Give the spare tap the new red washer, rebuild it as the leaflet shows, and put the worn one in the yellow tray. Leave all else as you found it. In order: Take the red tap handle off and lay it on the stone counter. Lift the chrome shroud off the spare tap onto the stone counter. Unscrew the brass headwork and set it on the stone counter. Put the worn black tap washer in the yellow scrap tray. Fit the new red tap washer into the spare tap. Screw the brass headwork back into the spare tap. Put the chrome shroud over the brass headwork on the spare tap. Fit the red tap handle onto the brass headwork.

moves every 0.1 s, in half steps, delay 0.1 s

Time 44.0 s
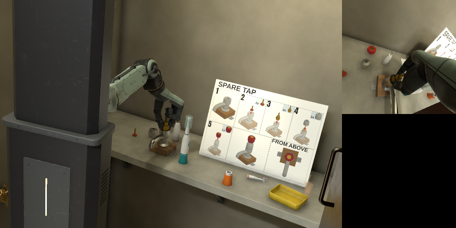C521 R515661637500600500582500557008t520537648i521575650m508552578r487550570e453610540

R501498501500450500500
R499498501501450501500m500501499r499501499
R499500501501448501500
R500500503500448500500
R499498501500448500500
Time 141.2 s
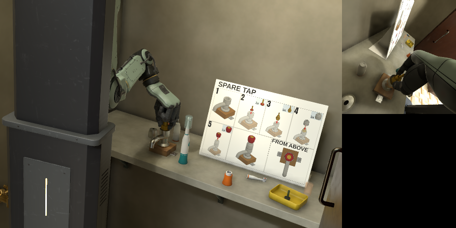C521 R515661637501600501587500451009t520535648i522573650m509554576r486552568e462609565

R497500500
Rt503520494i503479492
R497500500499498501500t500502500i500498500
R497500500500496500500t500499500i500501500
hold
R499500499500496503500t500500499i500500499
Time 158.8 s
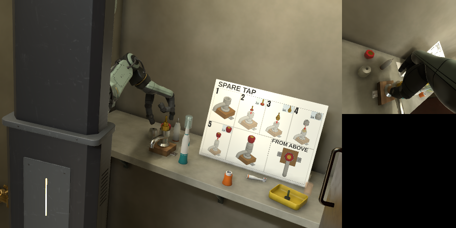C521 R510659646521597490588485546039t519516649i520596650m508553589r487548579e458611550

R486512520493466487500
R488512519493468487500
R488512519490468487500
R486512520490466487500
R486514520491466489500
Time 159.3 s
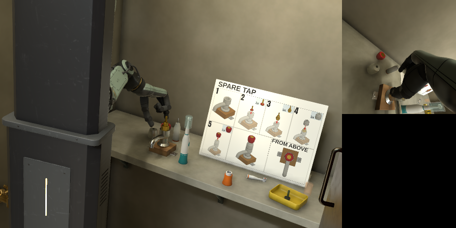C521 R507662652536593490566482572039t519516649i520596650m508553589r487548579e458611548

R488514519491466489500
R489514517490466487500
R488514519490466487500
R488514519491466489500
R486512517491466489500
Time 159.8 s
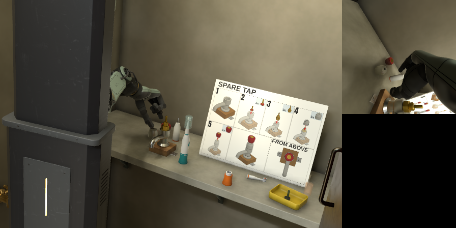C521 R504666658550587495537484591039t519516649i520596650m508553589r487548579e457611546

R487512516490466487500
R488514519490466487500
R489514520491466489500
R489512517491466489500
R489512517491468489500
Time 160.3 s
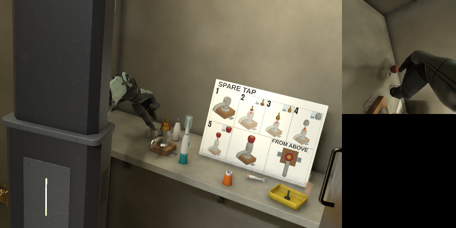C521 R501669663560580504504491600039t519516649i520596650m508553589r487548579e457611546

R489512514490470490500
R490510513491474492500
R493508510496480493500
R496504507497488497500
hold
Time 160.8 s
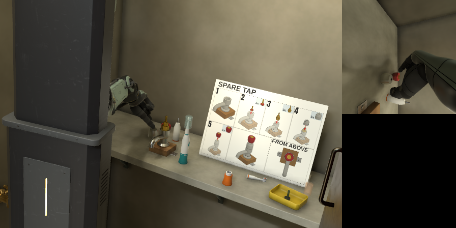C521 R499672667565575514480499598039t519516649i520596650m508553589r487548579e457611547

R500500500500498500500
hold
hold
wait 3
R504516501
R509534503
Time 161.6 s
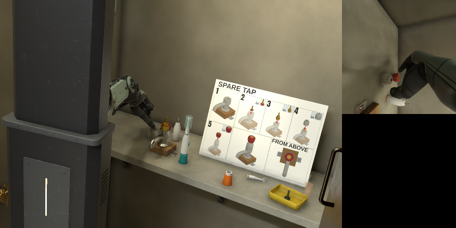C521 R499672667565575514479500598039t519516649i520596650m508553589r487548579e457611547

R510542504
R510540504
R509536503
R507530501
R504516501500500500500
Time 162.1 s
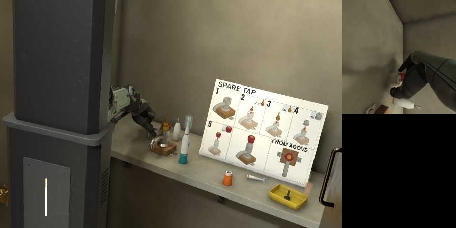C521 R502682668565575514479500598039t519516649i520596650m508553589r487548579e458611550

hold
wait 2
Rt500503500i500497500
Rt500505500i500495500
Ri500495500
Rt500504500i500495500
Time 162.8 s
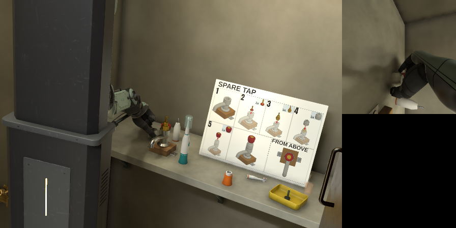C521 R502684668565575514479500598035t519518649i520593650m508553589r487548579e458611551

Rt500504500i500495500
Rt500504500i500495500
Rt500504500i500495500
Rt500505500i500495500
Rt500505500i500495500
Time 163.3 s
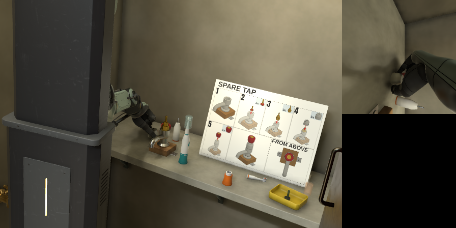C521 R502684668565575514479500598026t519524649i520586650m508553589r487548579e458611551

Rt500505500i500495500
Rt500501500i500499500
Rt501507498i501493498m500500499r500500499
Rt501515496i502486496m500500496r500500497
Rt502520495i503481495r500500496
R500488500m500500496
